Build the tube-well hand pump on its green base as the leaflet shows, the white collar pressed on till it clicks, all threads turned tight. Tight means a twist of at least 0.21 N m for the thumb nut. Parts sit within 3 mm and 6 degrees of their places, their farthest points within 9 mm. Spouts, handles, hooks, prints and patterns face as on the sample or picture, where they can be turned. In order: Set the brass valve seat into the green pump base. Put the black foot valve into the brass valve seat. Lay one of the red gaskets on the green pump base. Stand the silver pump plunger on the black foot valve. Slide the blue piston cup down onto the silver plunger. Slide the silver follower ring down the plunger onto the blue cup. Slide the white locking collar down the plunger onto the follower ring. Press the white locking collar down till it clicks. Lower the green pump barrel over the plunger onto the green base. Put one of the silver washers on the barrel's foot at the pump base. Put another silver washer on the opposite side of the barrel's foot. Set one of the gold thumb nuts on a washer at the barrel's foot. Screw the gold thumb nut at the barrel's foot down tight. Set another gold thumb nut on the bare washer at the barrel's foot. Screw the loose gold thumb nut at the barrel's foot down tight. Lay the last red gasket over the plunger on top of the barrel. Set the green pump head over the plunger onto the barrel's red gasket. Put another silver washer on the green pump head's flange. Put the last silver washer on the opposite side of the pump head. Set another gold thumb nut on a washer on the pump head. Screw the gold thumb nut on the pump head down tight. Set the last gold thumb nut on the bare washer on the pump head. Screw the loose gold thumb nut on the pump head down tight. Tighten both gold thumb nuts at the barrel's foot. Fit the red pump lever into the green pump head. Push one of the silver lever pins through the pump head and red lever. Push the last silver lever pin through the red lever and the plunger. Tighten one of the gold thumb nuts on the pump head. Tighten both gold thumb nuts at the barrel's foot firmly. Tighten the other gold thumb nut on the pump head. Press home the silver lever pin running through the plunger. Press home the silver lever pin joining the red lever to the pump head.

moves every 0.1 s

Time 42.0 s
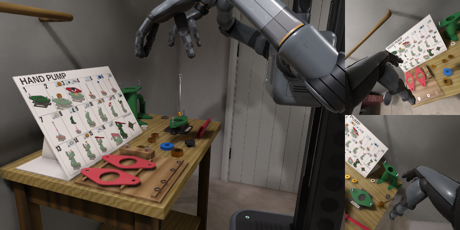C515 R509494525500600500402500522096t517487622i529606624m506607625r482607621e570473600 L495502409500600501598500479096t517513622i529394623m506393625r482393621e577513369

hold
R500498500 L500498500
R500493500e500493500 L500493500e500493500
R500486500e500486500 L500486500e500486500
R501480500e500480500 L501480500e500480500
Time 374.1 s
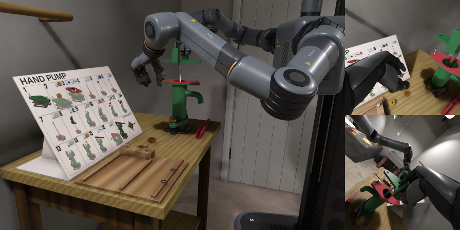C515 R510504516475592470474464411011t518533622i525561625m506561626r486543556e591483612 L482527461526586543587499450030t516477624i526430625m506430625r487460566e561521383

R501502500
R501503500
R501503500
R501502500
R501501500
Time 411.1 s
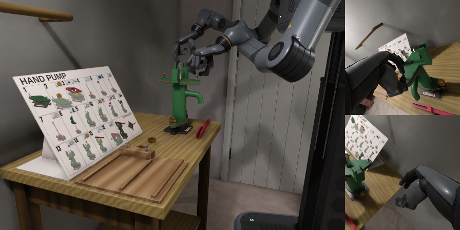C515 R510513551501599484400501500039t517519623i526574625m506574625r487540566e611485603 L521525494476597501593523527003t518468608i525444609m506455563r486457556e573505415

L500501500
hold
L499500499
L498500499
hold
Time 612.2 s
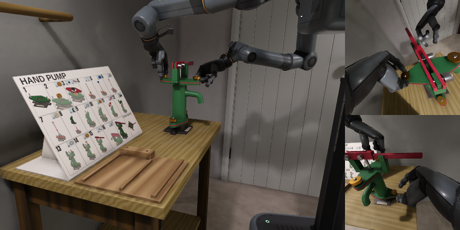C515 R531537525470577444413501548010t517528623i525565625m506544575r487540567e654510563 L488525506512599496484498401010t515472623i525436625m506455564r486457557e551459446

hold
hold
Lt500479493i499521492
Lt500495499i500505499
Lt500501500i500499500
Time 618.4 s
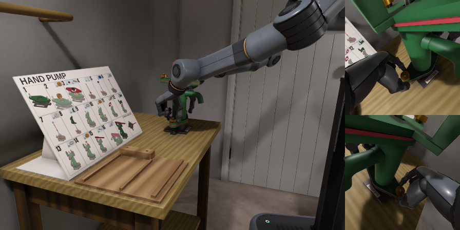C515 R511565518505598479400506503019t517522624i526571625m506544575r487540567e613507567 L499565483519597516581494442021t517479624i526428625m506456574r487460566e571485404

hold
Ri499495500 Li499506500
Rt500504500i500500499 Lt500495500i500502500
Rt501505499i500493498r500500499 Lt500496500
Rt502517495i499481494m500500497r500500497 Lt500500499i500504499
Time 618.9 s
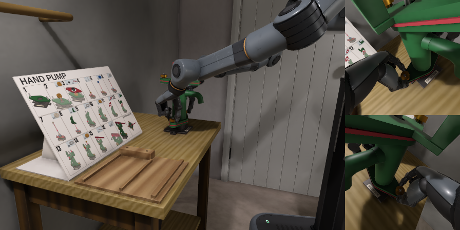C515 R511565518505598479400506503013t517527624i525568625m506544575r487540567e614507567 L499565483519597516581494442012t517473624i525432626m506456574r487460566e571485404

Rt503528489i497471488 Lt501489497i499516496m500500499r500500499
Rt504529488i498469486m500500497r500500497 Lt503478492i498527490m500500497r500500497
Rt505529488m500500497r500500497 Lt504469488i497533485
Rm500500497r500500497 Lm500500497r500500497
Rm500500497r500500497 Lt505470488i497532484m500500497r500500497
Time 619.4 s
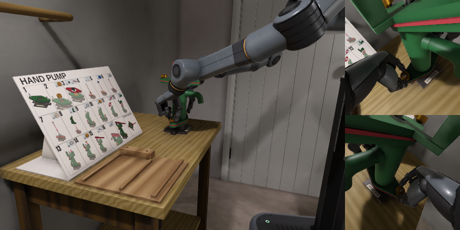C515 R511565518505598479400506503009t514530623i525565624m506544570r487540562e614507567 L499565483519597516581494442009t515470623i525435625m506456571r487460563e571485404

Rm500500497r500500497 Lm500500497r500500497
Lt506470488m500500497r500500497
Rt507528489m500500497r500501497
Lt507470488m500500497r500499497
Rm500500497
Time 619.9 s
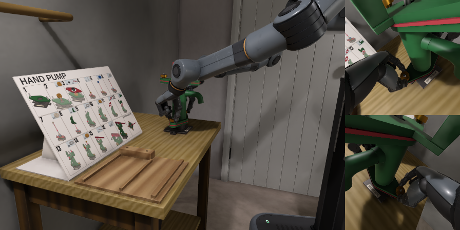C515 R511565518505598479400506503009t514530623i525565624m506544566r487541557e614507567 L499565483519597516581494442008t515470623i525435625m506456567r487459559e571485404

Rm500501498r500501499
Lm500499498r500499499
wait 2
R501500501500504500500 L500500499500505500500t507470488m500500499r500499499
R501500501499508500500 L500500499500509500500
R501500501499510499500 L500500499500510500500
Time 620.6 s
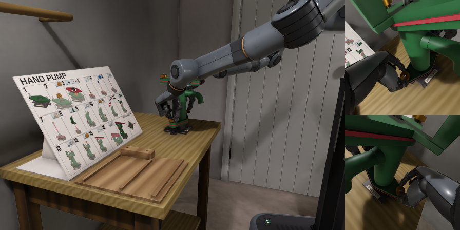C515 R511565518504598478400506508009t514530622i525565624m506545564r487542557e615508566 L499565483520597515578494437009t516471623i525435625m506455564r486457557e570484404

R501500501499511499500t509528489i498470487r500501500 L500500500500510500500
R501500501499511500500 L500500500500511500500
R501500502499510500500 L500500500500510500500
R501500501499507500500 L501500500500507500500
hold
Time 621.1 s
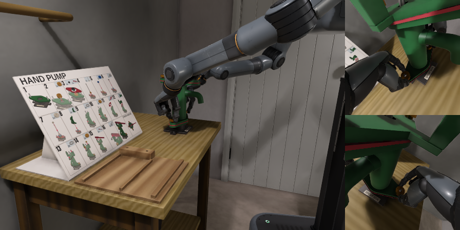C515 R511565518501597476403507524009t513530622i525565625m506545564r486543557e617510561 L498565483521597512567495426010t519471623i525435625m506455564r486457556e567481406

Rt511528489i497469486
hold
hold
R501500498498504500500e501500499 L501499500499503499500
R501500498496508500500 L501499501500505499500
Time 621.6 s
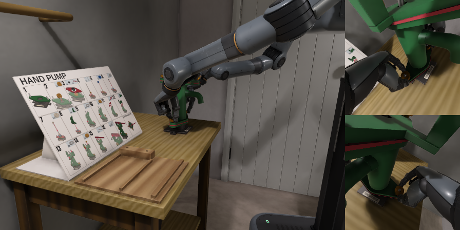C515 R511565518500597475404507527009t514530623i525565624m506545564r486543557e617510561 L498565483522597512566494425010t519471623i525435625m506455564r486457556e566481407

R501500497496510500500 L501500501500506500500
R502500497496510500500 L502499500500506500500t501469487i497531485
R502500497496510501500t512529488 L501500500500506500500
R501500497496510501500 L501500500500506500500
L501499500500505500500
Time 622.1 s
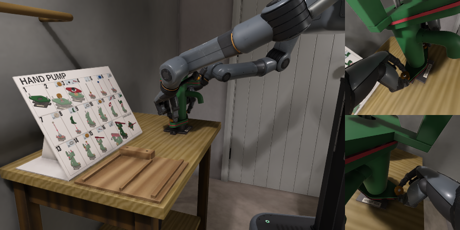C515 R511565519494595469410509543008t513531622i525564624m506545564r486543557e620512557 L498565484523597510558494419010t518472623i525436625m506455564r486457556e565481409

R500499496499502500500
hold
hold
R500499494499504500500 L501500499500503500500
R500499493499506500500 L501500500500506500500
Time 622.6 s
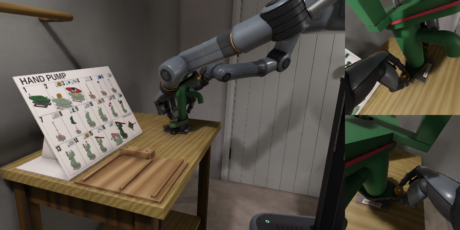C515 R512565518493595469413509548007t513531622i525564624m506545564r486543557e621512556 L498565484523597509556494417010t518472623i525436625m506455564r486457556e565481410

R500499493500507500500e498501494 L501500500500507500500
R500499493500507500500t515528489e497500497 L500500499500507500500
Re498500498 L500500499
R499499494499502501500
hold
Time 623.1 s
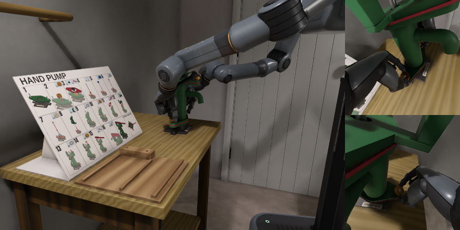C515 R512565518490595469416509554007t512531622i525564625m506545564r486543557e621512555 L498565484523597507550494414010t518472623i525436625m506455564r486457556e564481412

hold
R499499495t512521493i498476490 Lt500476492i498524491
R499499497t504507499i499492498 Lt500491498i500508498
R499499497500499500500t500499500i500501500 Lt500501500i500499500
R500499497500498501500t500499500 Lt500501500i500499500
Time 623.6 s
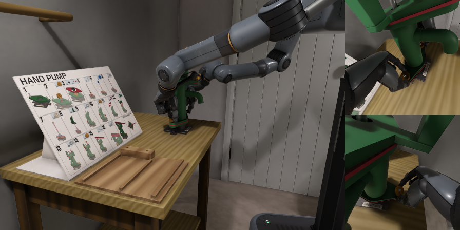C515 R512565518490595469416509553010t511529622i525566625m506545564r486543557e621512555 L498565483523597507550494414013t519473624i525433625m506455564r486457556e564481412

R500499498501494501500t501499500i500502500 Lt499502500i500499500
R499499498502488500500t501498500i500501500 L501500500t499502500i500499500
R498499499503484499500t502493500i500504500m500500502r500499501 Lt499506500i500496500m500500502r500501502
R498499499504482499500t504491501i501506500m500499505r500499505 Li500495499m500501506r500501505
R498499500504481499500t505492501m500498507r500497507 Lt499504500i500495499m500500506r500502506
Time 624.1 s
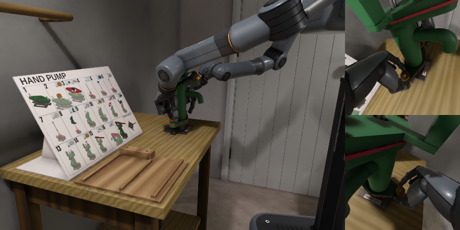C515 R511565518498596473405507530020t514522623i526572625m506544567r487542560e618510561 L499565483524597507549494413020t518479624i526429625m506456567r487458560e564480412

R498499500503481500500t503497501i500502500m500499507r500498507 L500500501i500496500m500500506r500502506
R499499500503483500500i500499500m500500506r500499505 Li500499500m500500506r500501505
R499499500503484500500t501501500r500500503e489490516 Li500501500r500500504
R499499500503486500500 Li500502500
R499500500502488500500m500500501r500500501 L500500499
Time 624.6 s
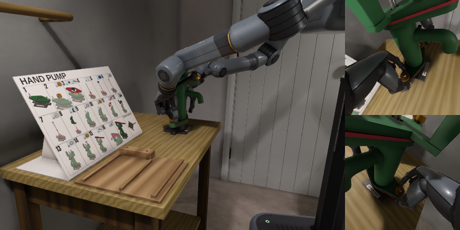C515 R511565518506598479400506502021t517520623i526572625m506544574r487540566e613505569 L499565484524597507549494413021t517480624i526428625m506456574r487460566e564480412

R500500499501493500500
hold
hold
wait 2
R500500499t500504500i500495500
hold
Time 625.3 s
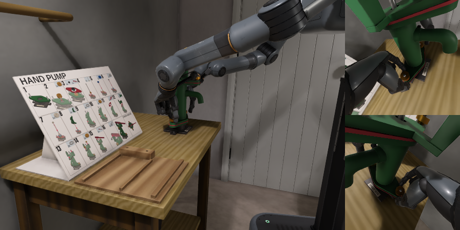C515 R511565518507598480400506498018t517522623i526570625m506544575r487540566e611505570 L499565484524597507549494413021t517480624i526429625m506456574r487460566e564480412

R500501499i500494500
Rt500503500i500494500
Rt500503500i500499500
Rt500503500
Rt500499500i500497499
Rt501511497i499484495m500500499r500500499
Rt502523492i497472489m500500497r500500497
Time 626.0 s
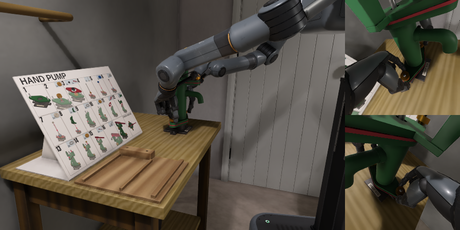C515 R510565518506598480400506498012t517526623i525566625m506544574r487540566e611505570 L499565483524597507549494413021t517480624i526429625m506456574r487460566e564480412

Rt504533487i497465483
Ri497467484m500500497r500500497
Rm500500497r500500497
Rm500500497r500500497
Rm500500497r500500497
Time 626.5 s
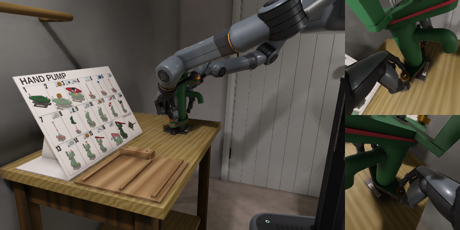C515 R510565517506598480400506498009t515529622i525564625m506544570r487540562e611505570 L498565483524597507549494413021t517480624i526429625m506456574r487460566e564480412

Rm500500497r500500497
R501500501500504500500
R501500501500508500500t507530488m500500497r500501498
R501500501500509500500
R501500501500510500500
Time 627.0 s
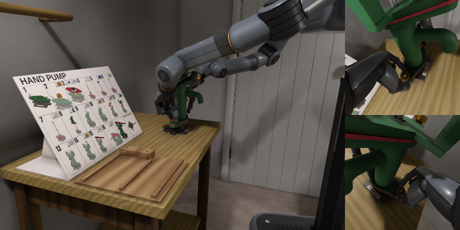C515 R511565517505598479400506506009t514529622i525564625m506544566r487541558e613506567 L498565483524597507549494413021t517480624i526429625m506456574r487460566e564480412

R502500501501510500500t509530488m500501498r500501499
R502500502501510500500
R501500502500510500500
R501500502500510500500
Rt512530488i497467483r500501499
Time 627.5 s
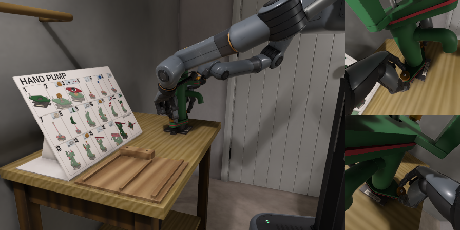C515 R511565517501598479403506524008t510530622i525564625m506545563r487542557e615509562 L498565483524597507549494413021t517480624i526429625m506456574r487460566e564480412

R501500502501503500500
Rt514530488
Li500499501
R501500503500501500500
R501500503499504500500t515530488
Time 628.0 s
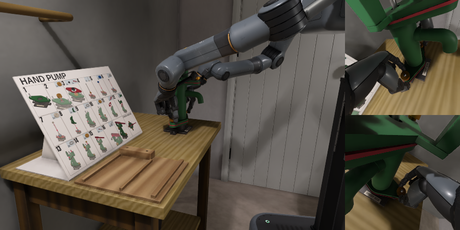C515 R511565517500598479404506526008t511530622i525564625m506545563r486543556e615509562 L498565483524597507549494413021t517480624i526429625m506456574r487460566e564480412

R501500503499507500500
R501500503499508500500
R501500504499507500500 Li500498500
R502500505499505500500
hold
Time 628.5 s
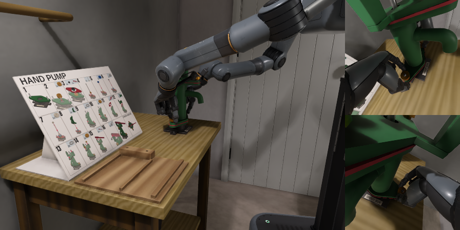C515 R511565516498597477407506535008t518530622i525563625m506545563r486543556e617510559 L498565483524597507549495413021t517480624i526429625m506456574r487460566e564480412

hold
R501500501500500500500 Li500499500
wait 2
Rt507528488i498467483
R500500500500500500500 Li500498500
hold
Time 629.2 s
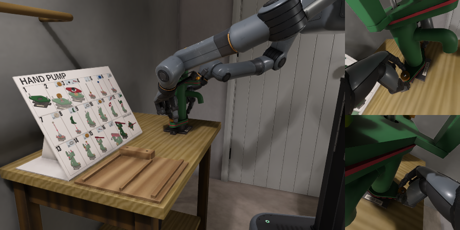C515 R511565516497597476407506535007t518530622i525562624m506545563r486543556e617510559 L498565483524597507549494413021t517480624i526429625m506456574r487460566e564480412

hold
hold
R500500500500500500500 Li500499500
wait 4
Rt504517495i499482493
Rt500502500i500498500
Rt500499500i500501500 Li500501500
Rt501499500i500501500
Rt501499499i500501499
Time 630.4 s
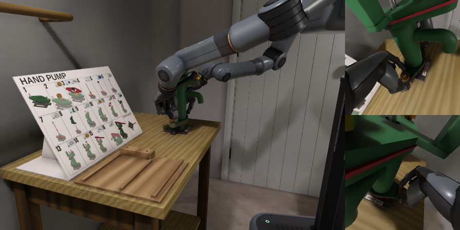C515 R511565515497597476406506535010t517528623i525563625m506545563r486543556e617510559 L499565483524597507549494413021t517480624i526428625m506456574r487460566e564480412

Rt501498500i500502500
Rt500492500i501509500m500499504r500499503
Rt500491501i501512500m500499507r500499505
Rt499493501i501513500m500498508r500499505
Ri500505501m500500506r500499505
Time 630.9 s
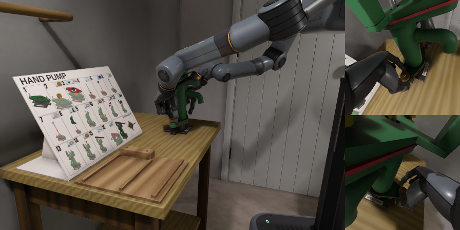C515 R511565516497597476407506535023t517520623i526575624m506543570r487542561e617510559 L499565484524597507549494413021t517480624i526428625m506456574r487460566e564480412

R500499500i500500501m500500505r500499505 L500495499
Rm500501503r500499504 L501486498500499500500
Ri500498500r500499503 L501480493500495500500
L504481484500489500500
R501497501500499500500 L507482479500484500500
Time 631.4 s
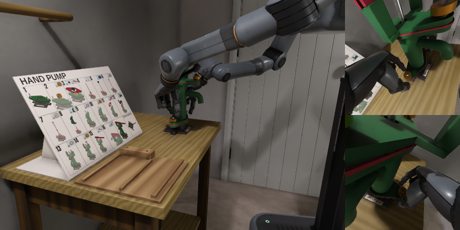C515 R511565516497597476406506535024t517519623i526574625m506544575r487540566e617510559 L500557479523597509559494419021t517480624i526428625m506456574r487460566e565478404

R501492505500498500500 L509482478500482499500
R503488508499497500500 L510480480500481499500
R507487508499497501500 L511479485500482500500
R517485510500497502500 L512477488500482500500
R531482515502497504500 L513477491500481499500e518496479
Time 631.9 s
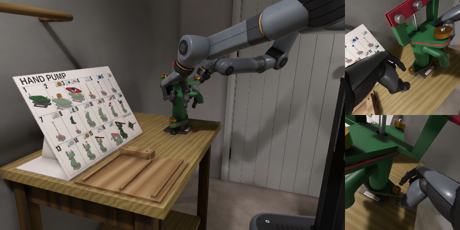C515 R514559519497597475405505530024t517519623i526574625m506544575r487540566e621510564 L504547471519597515580494440021t517480624i526428625m506456574r487460566e575474387

R542478520503497506500 L514477495500481500500e516498484
R547477521503496507500 L514477500500482500500
R547477521503495508500 L513477502500482500500
R546478521504495508500e552483527 L513479504500481500500
R546478521504495508500 L513480506500481500500
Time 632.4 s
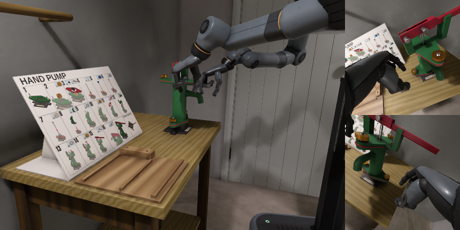C515 R538547530486597481403490523024t517519623i526574625m506544575r487540566e648505577 L511535471513597521596494471021t517480624i526428625m506456574r487460566e583475381

R546477521504494508500 L512480508500482499500
R545478521504494508500 L512481510500482499500
R541481519503495508500 L511483513500482500500
R531486514502496506500 L511484514500481500500
R515493506 L510485514500481500500
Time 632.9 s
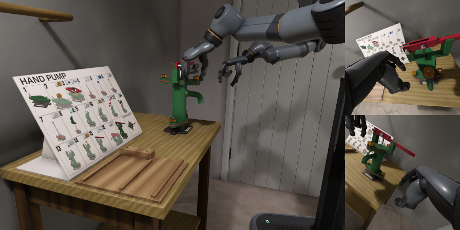C515 R559537540474595484404476513024t517519623i526574625m506544575r487540566e675489585 L518525476505597524600493505021t517480624i526428625m506456574r487460566e583482386

L509487515499482500500
L508488517499482500500e486511525
L508489518500482500500
L508490518500482499500
L507493518499482499500
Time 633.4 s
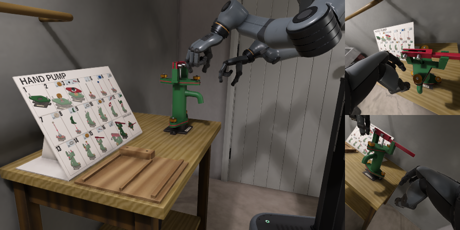C515 R560536540474595484404476512024t517519623i526574625m506544575r487540566e676488585 L522518486497597524591493542021t517480624i526428625m506456574r487460566e577489399

L505496519499482500500
L502500517500483500500
L500503514500485500500
L499505510500489500500
hold
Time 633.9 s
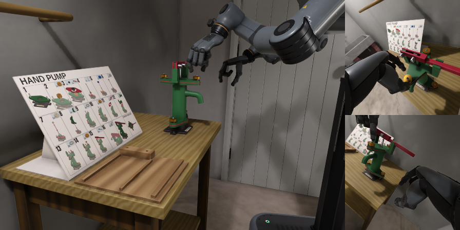C515 R560536540474595484404476512024t517519623i526574625m506544575r487540566e676488585 L522519493490597522577493564021t517480624i526428625m506456574r487460566e574494415

L500501501500498500500
hold
hold
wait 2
L500504499
L500509499
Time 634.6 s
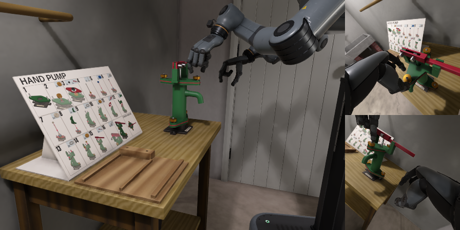C515 R560536540474595484404476512024t517519623i526574625m506544575r487540566e676488585 L522519493490597522576493564021t517480624i526428625m506456574r487460566e574494416

L500511499e501500496
L500511500
L500510500
L500510500
L500506500500501501500
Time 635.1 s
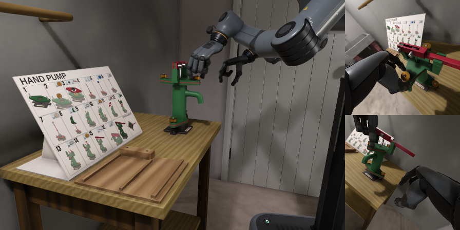C515 R560536540474595484404476512024t517519623i526574625m506544575r487540566e676488585 L522525493490597522576493564021t517480624i526428625m506456574r487460566e575495415

hold
hold
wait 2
L500501500t500495500i500504500
hold
Lt500495500i500504500
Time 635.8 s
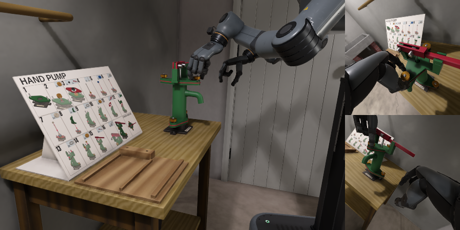C515 R560536540474595484404476512024t517519623i526574625m506544575r487540566e676488585 L522526493489597522577494564016t517476624i526431625m506456574r487460566e575495415

L500501500t500496500i500505500
Lt500495500i500505500
Li500505500
Lt500495500i499506500
Lt500494500i499506500
L499502501i499507499
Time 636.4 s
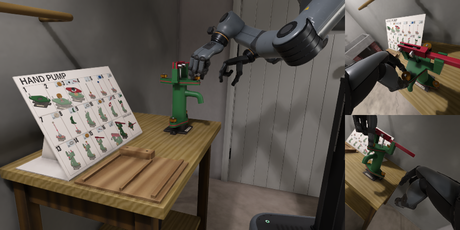C515 R560536540474595484404475512024t517519623i526574625m506544575r487540566e676488585 L523525492489597522577494564011t516473624i525435626m506456574r487460566e576495414

L499502503t501493499i499508499
R499500502 Lt501498499i500503499
Lt503486496i499514495m500500499r500500499
R500500501 Lt504474491i498525489m500500497r500500497
Lt506466486i497533483
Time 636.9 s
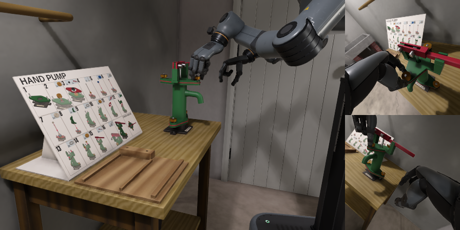C515 R560536540474595484404476512024t517519623i526574625m506544575r487540566e676488586 L522525492489597522576494564008t515471624i525437625m506456574r487459566e576495414

L499500501500500500500m500500497r500500497
Lm500500497r500500497
L499500502t510468487m500500497
Lm500500497r500500497
Lt509472490i497528487
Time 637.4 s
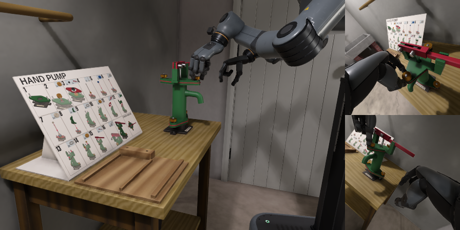C515 R560536540474595484404476512024t517519623i526574625m506544575r487540566e676488586 L523525492489597521576494565000t512465622i525442624m506456569r487459561e576495414

Lt503492498i499509497m500500499r500500499
Lt502517505i501491503m500500503r500500503
Lt497525507i501487503m500501503
Lt497526506i501487503m500500502
Li501492501m500500501
